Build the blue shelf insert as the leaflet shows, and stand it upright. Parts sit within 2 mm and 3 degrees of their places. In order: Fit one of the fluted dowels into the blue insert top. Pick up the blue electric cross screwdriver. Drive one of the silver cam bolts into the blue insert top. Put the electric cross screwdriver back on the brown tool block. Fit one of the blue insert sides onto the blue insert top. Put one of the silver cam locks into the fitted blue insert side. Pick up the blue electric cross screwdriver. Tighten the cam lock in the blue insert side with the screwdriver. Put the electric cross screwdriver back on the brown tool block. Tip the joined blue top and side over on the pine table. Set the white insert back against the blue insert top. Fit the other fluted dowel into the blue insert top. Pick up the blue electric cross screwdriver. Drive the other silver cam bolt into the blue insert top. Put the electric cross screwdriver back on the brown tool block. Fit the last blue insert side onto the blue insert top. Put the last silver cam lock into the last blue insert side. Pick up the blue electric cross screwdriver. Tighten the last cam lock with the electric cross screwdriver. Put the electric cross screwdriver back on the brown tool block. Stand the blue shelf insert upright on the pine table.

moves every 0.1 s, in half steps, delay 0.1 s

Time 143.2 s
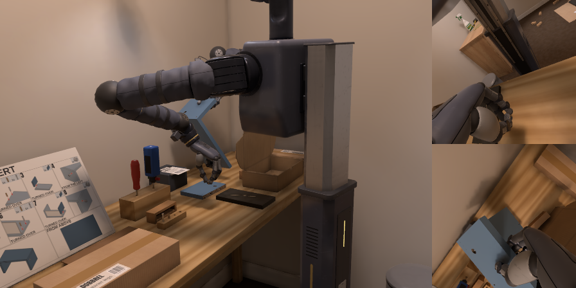C513 R486556679449557435529582550009t517537623i521563625m503559626r487556622l472558609e584520694 L491608594499600499401499517003t515464623i525445626m505447625r490459556l478459552e428531546

R483452455500494500500i499477490m502485492r501494498 L408422470498448501500
R483454452500492500500 L411422471498448501500
R481458448500492500500 L409422472498450501500
R479468445498490501500t498533482r501497499 L409420472498450501500
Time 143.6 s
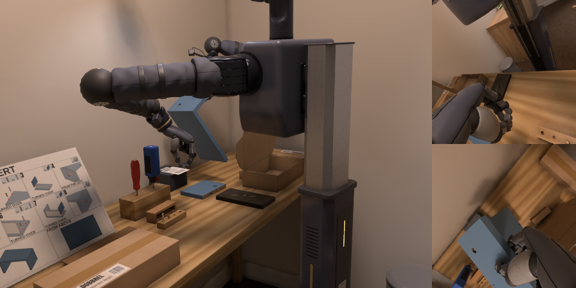C513 R482546669453557433526582551009t518537623i520563625m505560626r487556622l472558609e577516694 L471592588499600498402499478003t515464623i524444626m505447625r490457556l478458551e427521517

R479476440499490503500 L409420472501448502500
R483484438501490502500e467484491 L411420471501448502500
R486490436500488500500m500484491r500495498 L410422469500450500500e538486429
R486494436500486500500 L410422469500450500500
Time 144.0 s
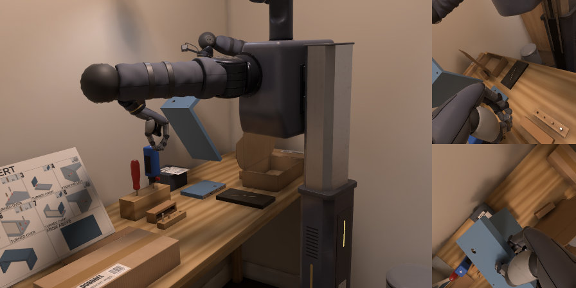C513 R477542656458557429522582553009t517537623i520563625m505560626r488556622l472558609e570514692 L451574582500600498418499443003t515464623i524444626m505447625r490457556l478458551e435517496

R488496435498486501500 L408422470503450501500
R490498436498486501500 L413428470503452501500
R492494435500486500500 L444452479500470500500
R497496435500486500500 L480482493500488500500
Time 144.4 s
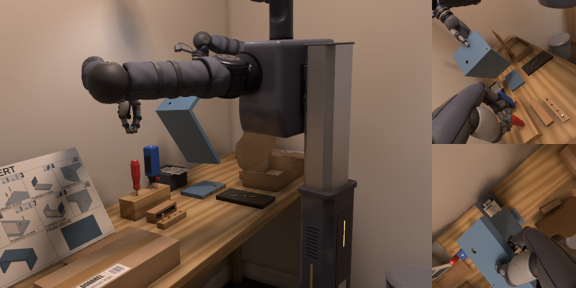C513 R475542642466556425516582554009t518537623i520563625m505560625r487556622l472558609e562512690 L432558575500600500443500418003t515464623i524444626m505447625r490457556l478458551e442516484

R499498436498484501500 L500498500
R502502436499484503500t497533482r501496498 L503500501
R507506436501484502500 L503500501498502501500
R509510437500484500500 L502500499t501487496i497513495
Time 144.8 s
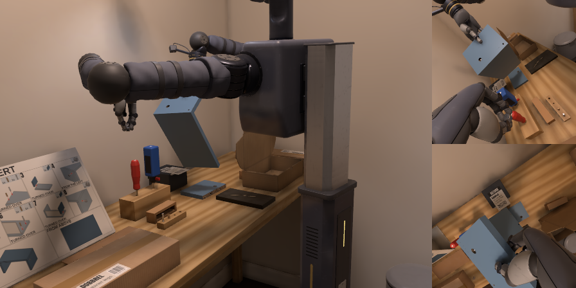C513 R475543627474556421509582556009t517537623i520563625m505560625r487556622l472558609e555512687 L431557575500600500445500417003t515464623i524444626m505447625r490457556l478458551e442516483

R512514437500484500500
R515516443498486501500
R513510462498490501500
hold
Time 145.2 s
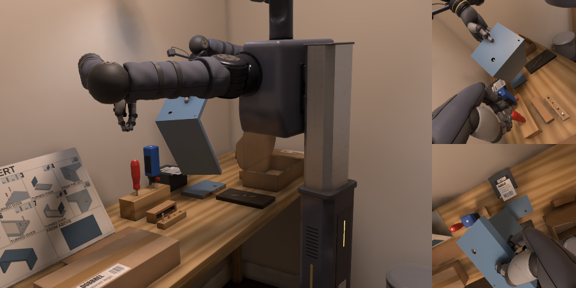C513 R477546614483556419503582556009t517537623i520563625m505560625r488556622l472558609e550514685 L431558575500600500444500417004t514465624i523445626m505448625r490457556l478458551e442516484

R503498501500500500500t497532483m499483491r501495498
hold
R501496502
Rt497532483i500476490m503486492
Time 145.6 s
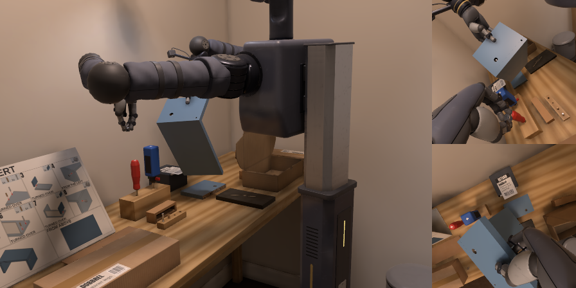C513 R478547614484556419503582557009t517537623i520563625m501559625r488556622l472558609e549514684 L431558575500600499444500417004t514465624i523445626m505448625r490457556l478458551e442516484

hold
hold
L503500501
hold
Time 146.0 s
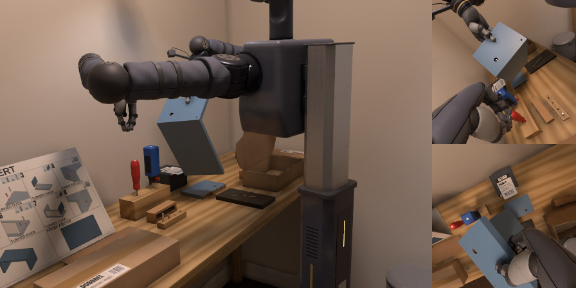C513 R478546614484556419503582557009t516537623i519563625m502559625r488556622l472558609e549514684 L431558575500600500444500417004t514465624i523445626m505448625r490457556l478458551e442516484

hold
L502498499
B497500502
Lt502486495m501504498 B486500509
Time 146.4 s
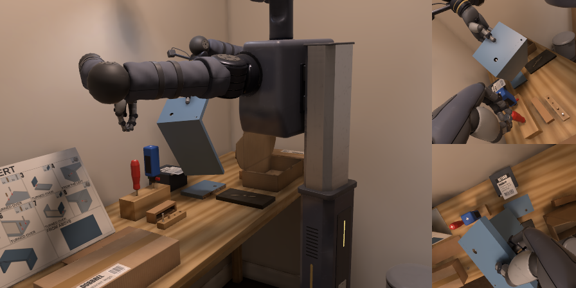C513 R478546614484556419503582557009t516537623i519563625m502559625r488556622l472558609e549514684 L431558575500600499444500417004t514465624i523445626m505448625r490457556l478458551e442516484

B470499520
B456499531
Rt496532483m502484492 L513494483 B448498536
R513492483 Lt501491497i498509496m500502499 B445498537
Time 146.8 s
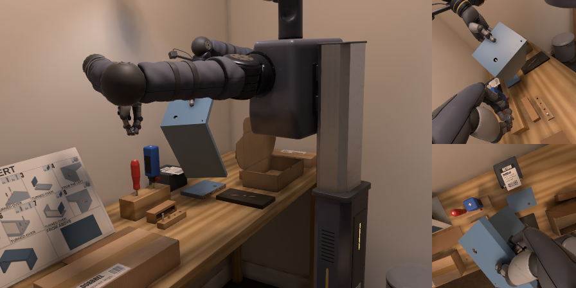C513 R483547600489556418499583556009t516537623i519563625m502559625r488556622l472558609e551514676 L439558558501600499450499413004t515465624i523445626m506447625r490457556l478458551e454516470

R506494494 B449498534
Li498510496 B458499526
B473499517
R493502516 L493502511 B488500507
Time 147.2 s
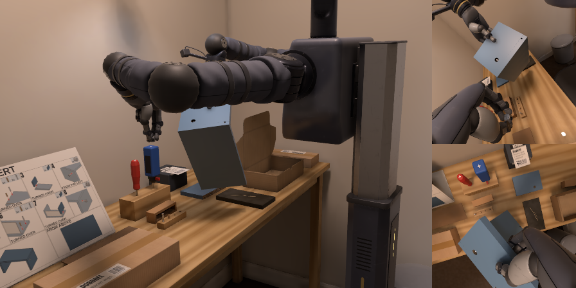C513 R497546576497556417493582556009t516537623i518563625m501559625r488556622l472558609e554514659 L457557530500600500459500409004t514465624i524445625m506447625r490457556l478458551e480516444

R494500510
hold
hold
hold
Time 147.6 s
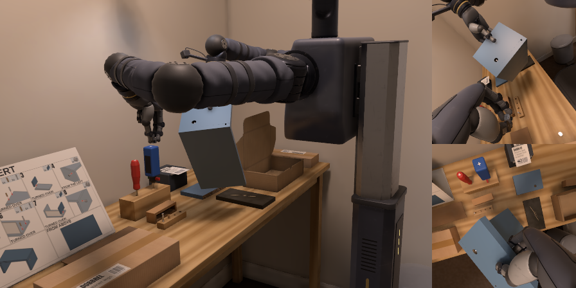C513 R497547576497556417493583556009t516537623i518563625m501559625r488556622l472558609e556514657 L457558530500600499459500409004t514465624i524445625m506447625r490457556l478458551e484516442

hold
R495502468500490500500 L500490496
R485510439500478500500 L493482495
R481512423500472500500 L488480491
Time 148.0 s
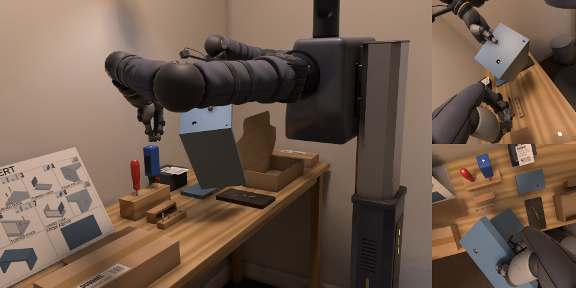C513 R497547572502556417490582556009t516537623i518563625m501559625r488556622l472558609e554515656 L458556530500600500459500409004t514465624i524445625m506447625r490457556l478458551e484516442

R482512422500474500500t496532483i502475489r500496499 L490480487
R484520426500474500500 L494478490
R486528432498476501500i500476490 L496478493
R483532436499476503500i497480492 L494478494
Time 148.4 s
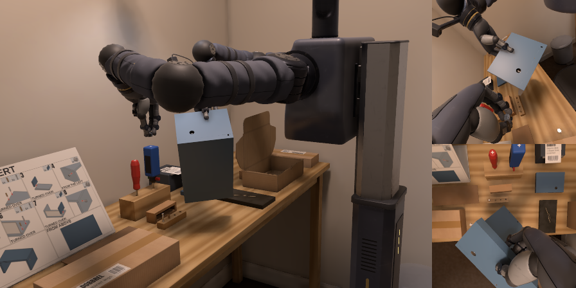C513 R493552555519556419480582553009t515536623i524562625m501559625r487557622l472558609e542517643 L455552527500600500459500409004t514465624i524445625m506447625r490457556l478458551e484515441

R484534437499478503500t498535482i497483493r501493497e462500443 L493480495
R488536447500482500500i499482493l501498500e472488452 Le499494503
R490536459500486500500e480498461 L501496497
R492534475498490501500t499534483i498480492r501494498e488512475
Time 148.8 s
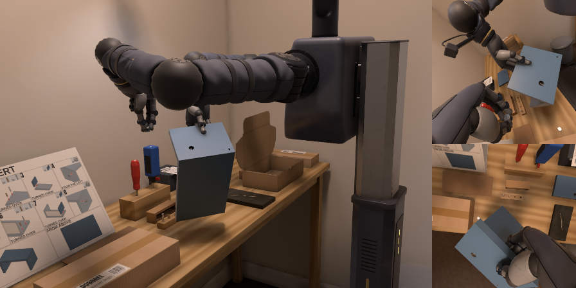C513 R490560543531556423472582549010t514536623i522562625m501559625r487557622l472557609e534518631 L454549526500600500459500409004t514465624i524445625m506447625r490457556l478458551e484514442

R496530489498494501500
R498520513495498499500
R499510533489500497500t500534483i500479491m504484491
R497502546484502496500
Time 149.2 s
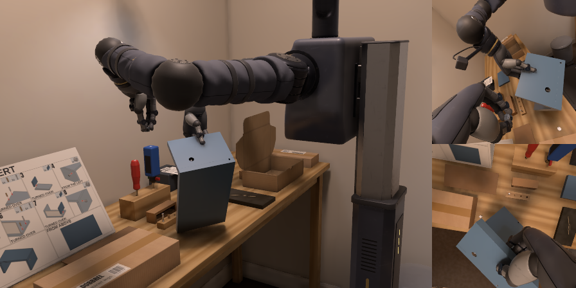C513 R489566542535553423471584545009t514536623i520563625m501559625r487557622l473556609e532521628 L454549526500600500459500409004t514465624i524445625m506447625r490457556l478458551e484514442

R496498553479502496500 L505500504500502500500
R496498560476504495500 L516500523500508500500
R495502568474504492500t499534482i498481492m501484492 L529500546500514500500
R496504572473502490500 L536498558500516500500
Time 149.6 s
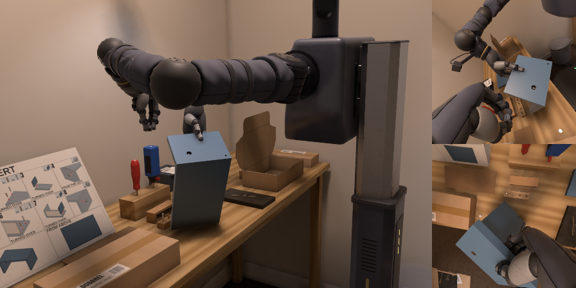C513 R488566553534540415475591532010t515535624i522561625m504559625r487557622l473556609e538528638 L456549529500600500456500410004t514465624i524445625m506447625r490457556l478458551e483514443

R496506572473502493500 L537498559501518502500
R496510569473502493500 L535502556501516502500
R494514566473502493500 L537504555502514499500
R496516560474502492500t500535481m500485492 L536508553502510499500
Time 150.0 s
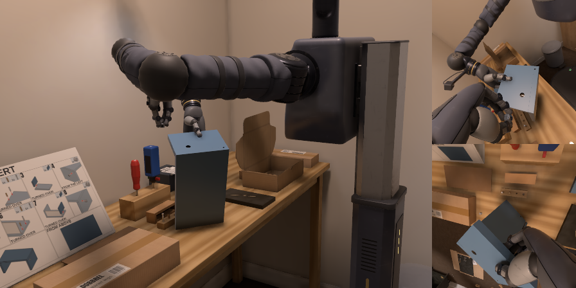C513 R487568568535520408481597514010t515535624i522561625m505558625r488556622l473556609e546537646 L464549542500600500445500417004t514465624i524445625m506447625r490457556l478458551e476511450

R497518555479502492500 L534512554
R499520549482502492500t500537481m500487493r500497499 L534516554500502500500
R501522541484502496500 L534518554
R503518526491500496500 L534518554
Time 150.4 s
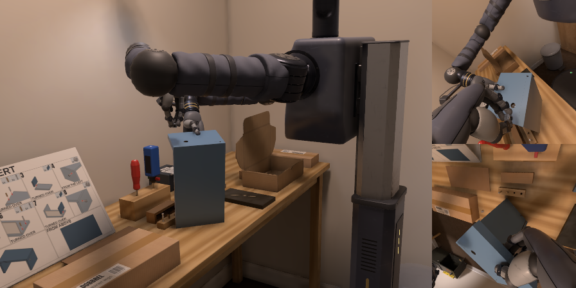C513 R485570580533503406486599498010t515533624i522559624m505557624r488555622l473556609e551544648 L471552554500600500442500419004t514465624i524445625m506447625r490457556l478458551e471510458

Ri499485494m500488494r500499499 L532516551
R504508495 L520510530
hold
Rt500538480r500497499
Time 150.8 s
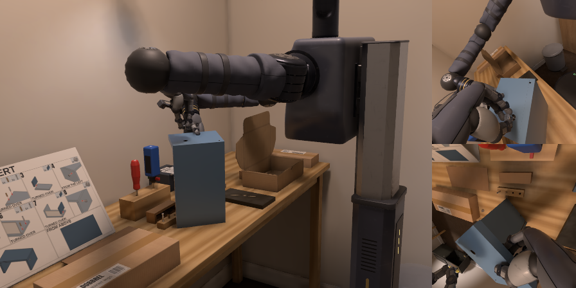C513 R485571582533499406487599495010t516533624i523559624m506557624r487555621l473556609e552545648 L476555562500600500442500419004t514465624i524445625m506447625r490457556l478458551e467509466

hold
L500498500
hold
L499498503
hold
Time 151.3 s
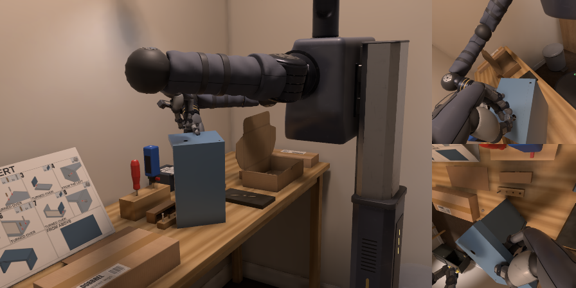C513 R485570582533499406487599495010t516533624i523559624m506557624r487555621l473556609e552545648 L476555562500600500442500419004t514465624i524445625m506447625r490457556l478458551e467509466

Rt501538480m499489494r501498499 L498498501
hold
hold
Rr500497499 Lt502491497
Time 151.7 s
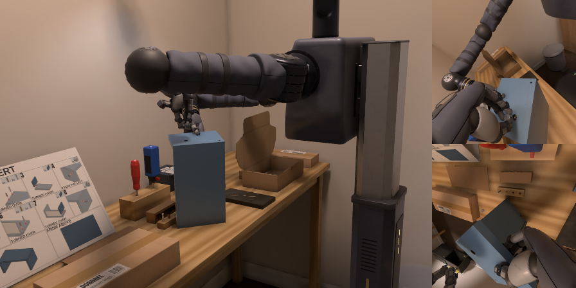C513 R485570582533499406487599495010t516533624i523559624m504557624r487555621l473556609e552545648 L476555562500600500442500419004t514465624i524445625m506447625r490457556l478458551e467509466

R503508501500500500500 L501502506e499492505
R501510506500502500500 L501506518
R501510513502504499500 L500510528
R500510516 L500512532
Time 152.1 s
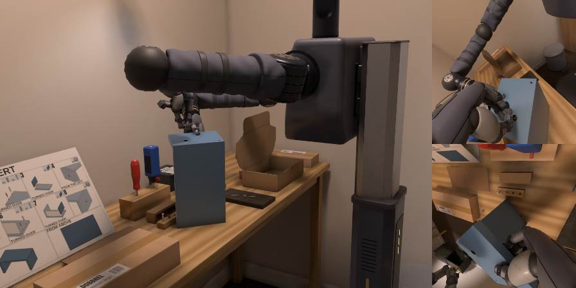C513 R485571583532499405487599494010t516533624i523559624m504557624r487555621l473556609e552546648 L476555564500600500442500419004t515465624i524445625m506447625r490457556l478458551e466508468

R500510516503504501500t502538480m501489495r501498499e505494509 L501512530
R499510514503504501500 L501512525
R501508509 L500514521t502489497
R503506501502502499500t502538480i497483493r501495498 L502518511i497510496
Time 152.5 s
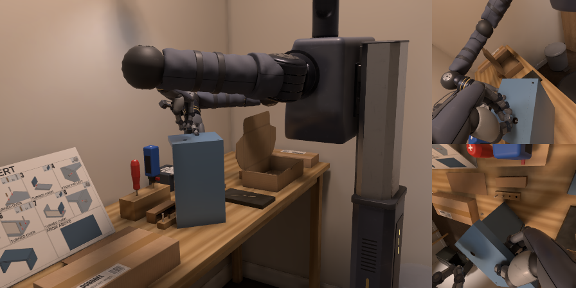C513 R484572587529499404486599495010t516534624i523560625m504557624r487555622l473556609e554545650 L476558570500600500442500419004t515465624i524445625m506447625r490457556l478458551e464508474

L501518502i497511496m500503498
hold
hold
R501506497
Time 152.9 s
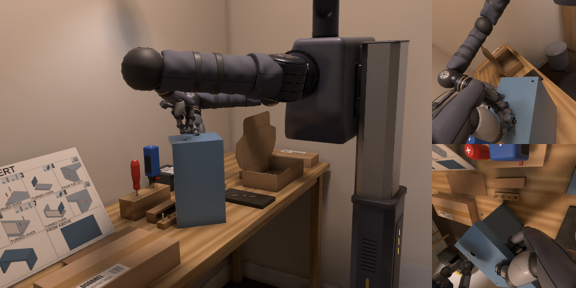C513 R484572588528499404486599495010t516534624i520560625m504558625r488556622l473556609e555545650 L476561572500600500442500419004t515465624i524445626m506447625r490457556l478458551e463509475

hold
hold
hold
L497508499
L496514500
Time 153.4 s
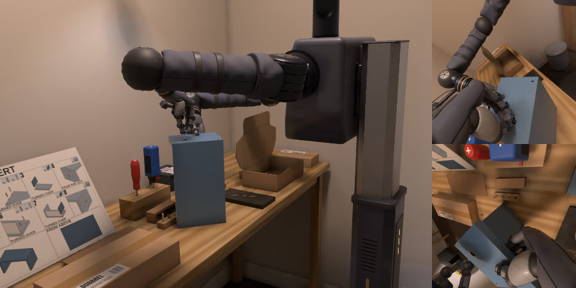C513 R484572588528499404486599495010t515534624i520560624m504558625r488556622l473556609e554545650 L477561572500600500442500419004t515465624i524445626m506447625r490457556l478458551e463509475

L496518500
L498516501
L500512500
Rt504538480 L500508500
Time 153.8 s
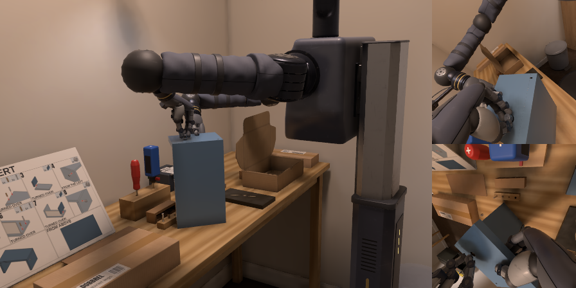C513 R484572588528499404486599495010t515534624i520560624m504558625r488556622l473556609e554545650 L476565572500600500442500419004t515465624i524445626m506447625r490457556l478458551e463510476

L500506500
L500506500
L500508500
L500508500
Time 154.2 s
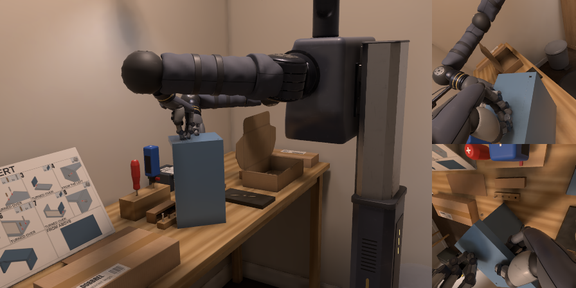C513 R484572588528499404486599495010t516534624i520560624m504558625r488556622l473556609e554545650 L476566572500600500442500419004t515465624i524445626m506447625r490457556l478458551e463511476

Lt502487496m500503499
Lt502486495i497512495
Lt502485495m500504498
hold
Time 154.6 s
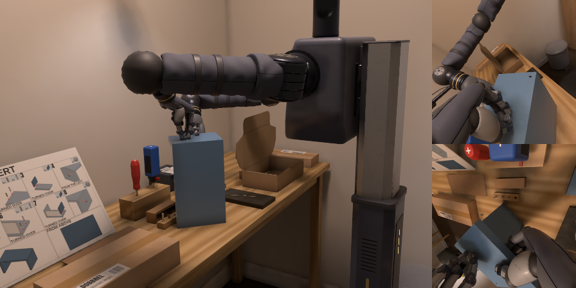C513 R484572588528499404486599495010t516534624i520560624m504558625r488556622l473556609e554545650 L476566572500600501442500419004t515465624i523445626m506447625r490457556l478458551e463511476

Lt502489497i498509497m500503499
L499504498t501496499i500503499m500501500
L499502498t500501500i500499500m500499500
L502498499t500502500i500498500m500497500
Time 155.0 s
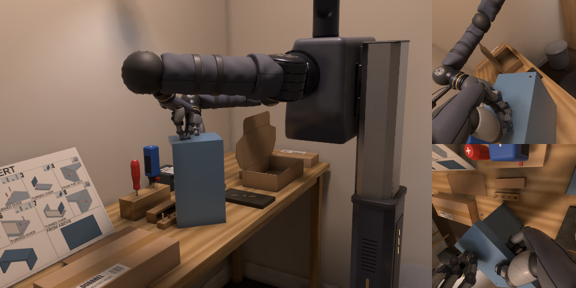C513 R484572588528499404486599495010t516534624i520560624m504558625r488556622l473556609e554545650 L476566572500600500442500419005t515466624i524445626m506447625r490457556l478458551e463511476

L504494500t500503500i500496500m500496500
L503476501t500504500i500496500m500495500
L500460500t500509500i500488499m500487500r500502504l501502503
L500470500t501506500i500491499m500489500r500501504l501503505
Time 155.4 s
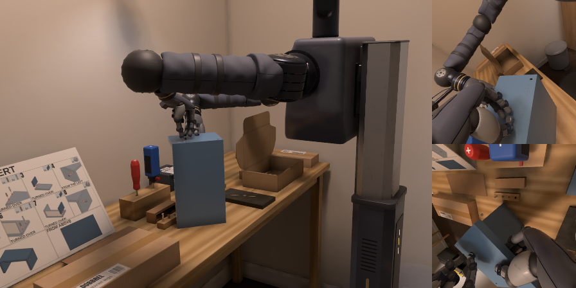C513 R484572588528499404486599495010t516534624i520560624m504558625r488556622l473556609e554545650 L477563572500600500442500419014t514470624i524440626m506443625r490457556l478458551e463510476

Lt501502500r500502507l500501503
Li500499500l500501505
Lr500500504
Lr500500502l501501504
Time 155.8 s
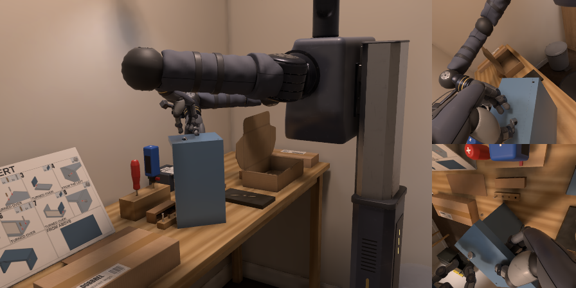C513 R484572588528499404486599495010t516534624i520560624m504558625r488556622l473556609e554545650 L477560572500600500442500419026t515474624i524432625m506433625r490460563l478461557e463509475

Lr500500502
Rt505538479 L499500498
L499502498r500500501
Lr500500501
hold
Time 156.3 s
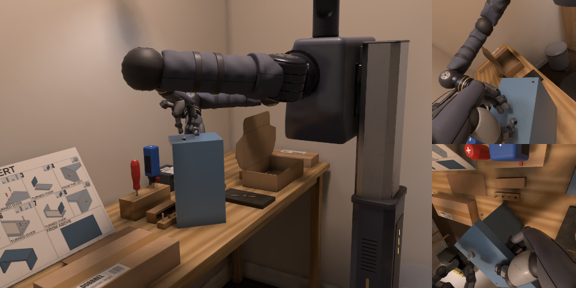C513 R485572588528499404486599495009t516534624i520560624m504558625r488556622l473556609e554545650 L477560572500600500442500419026t515474624i524433625m506433625r490460566l479461559e463509475

hold
L508500502503500498500
L517500506506500494500
L520502507508500493500
L518504508508500493500
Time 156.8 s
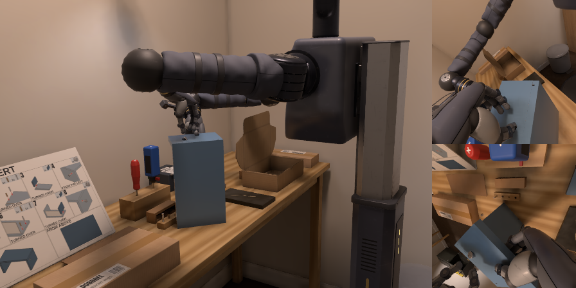C513 R485572588528499404486599495009t516534624i520560625m504558625r488556622l473556609e554545650 L479560573503600503442504419026t515474624i524433625m506433625r490460566l479461559e463509475

L512510505
L504516502503500498500
L500518500
L498516501
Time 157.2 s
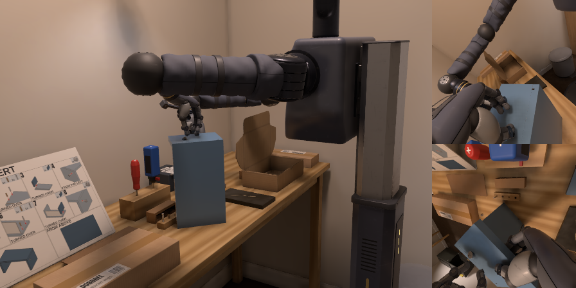C513 R485572588528499404486599495009t516534624i520560625m504558625r488556622l473556609e554545650 L481563574505600506442508419026t515474624i524433625m506433625r490460566l479461559e463511474

L498510501
L498506501
L498504501
L498504501
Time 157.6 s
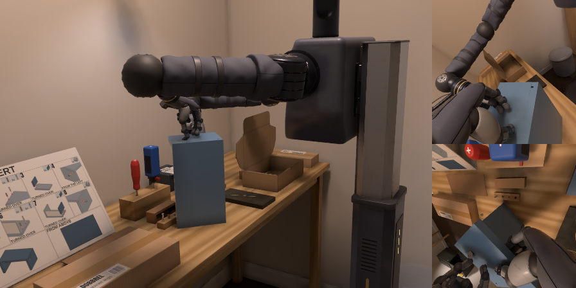C513 R485572588528499404486599495009t516534624i520560625m504558625r488556622l473556609e555545650 L481565574505600507442508419026t515474624i524433625m506433625r490460566l479461559e463512475

L498506501
L498506501t499500500
L498504501
L498506501
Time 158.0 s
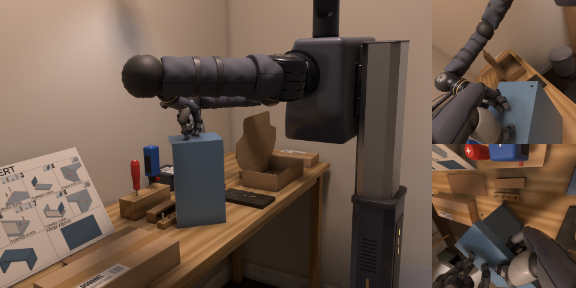C513 R485572588528499404486599495009t516535624i520560625m504558625r488556622l473556609e555545650 L481566574505600507442508419026t516474624i524433625m506433625r490460566l479461559e463513475

Lt498500500
L497506499
hold
Lt497500500
Lt497501501
L501502497
L504496495t496501501
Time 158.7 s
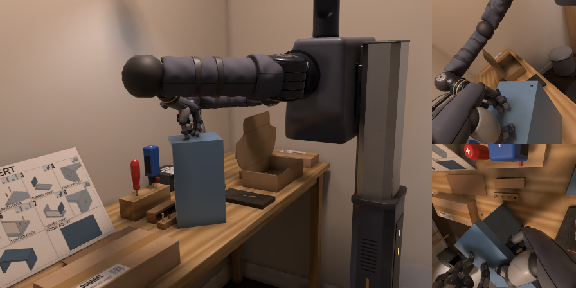C513 R485572588528499404485599495009t516535624i520560625m504558625r488556622l473556609e555545650 L481566574505600506442508419026t516473624i524433625m506433625r490460566l479461559e463513475

L502490496
L499482498t499501500
L491482505t502500499
L485486511
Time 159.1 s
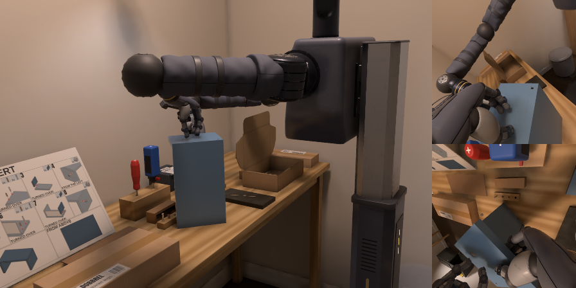C513 R485572588528499404486599495009t516535624i520560625m504558625r488556622l473556609e555545650 L481563574505600507442508419027t513474625i524433625m506433625r490460566l479461559e463512474

L489494509
L495498503
hold
hold
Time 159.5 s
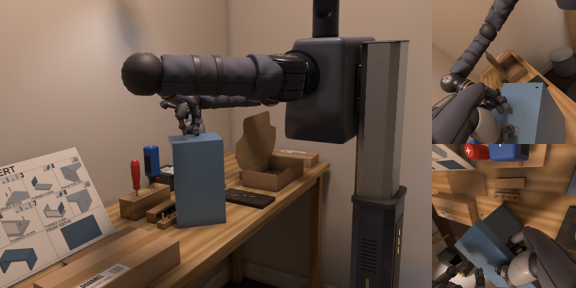C513 R485572588528499404486599495009t516535624i520560625m504558625r488556622l473556609e555545650 L480562575505600507442508419026t515474624i524433625m506433625r490460566l479461559e463511476

L482472513503500501500t500509500i500491500m501491500
Rt506538479m501487493 L458454531t500518500i500482500m501482500
L434480553504500500500t500517500i500483500m500483500e488492547
R502506499 L416522566506500499500
